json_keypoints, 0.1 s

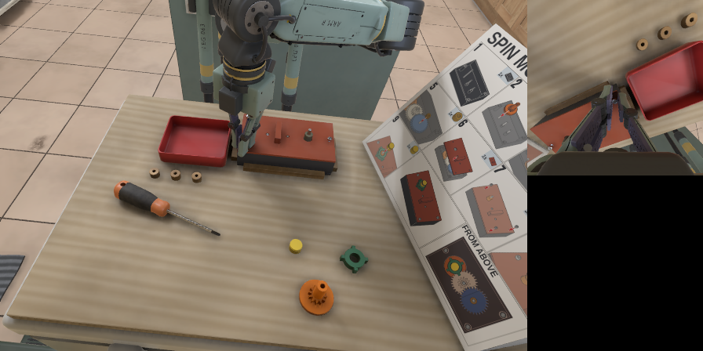R 602 65 79, 0 -1 -100, -38 -92 1, 8. Base. Camera 1032 135 516, -63 -3 -78, -14 99 7
{"arm": {"points": [602.1, 65.4, 199.3, 607.5, 77.8, 79.3, 596.7, 51.8, 79.4]}, "base": [0.0, 0.0, 0.000]}

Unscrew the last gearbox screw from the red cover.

{"arm": {"points": [602.1, 65.5, 199.3, 605.5, 74.2, 79.3, 598.5, 55.5, 79.4]}}
